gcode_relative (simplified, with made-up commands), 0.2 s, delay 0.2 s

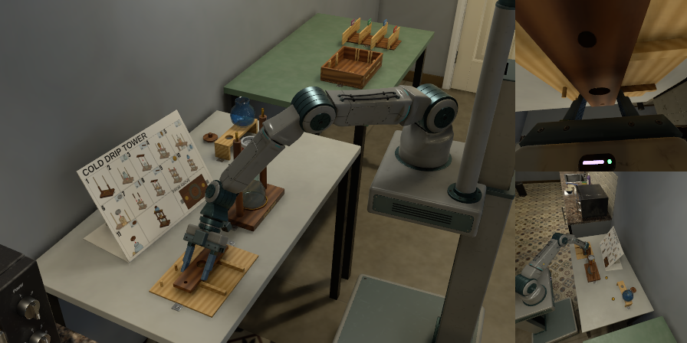R 559 538 31, 6 68 -73, -100 9 0, 55. Base. Camera -68 1550 1167, 33 -76 -56, -92 -39 -1

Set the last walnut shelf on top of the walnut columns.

G91 G1 X-1.9 Y-2.7 Z18.4 A0.0 B0.0 C0.0 S44.8
